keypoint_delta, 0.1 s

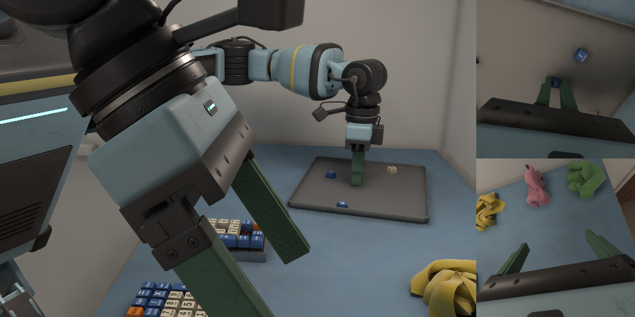R 26 153 261, 56 83 -9, -15 -1 -99, 110. L 249 345 1026, 0 100 -1, 31 1 95, 18. Base. Camera 363, 0 28 96, 100 -1 0

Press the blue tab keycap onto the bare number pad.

R500500500 L500490500498500494502500506 B500500500
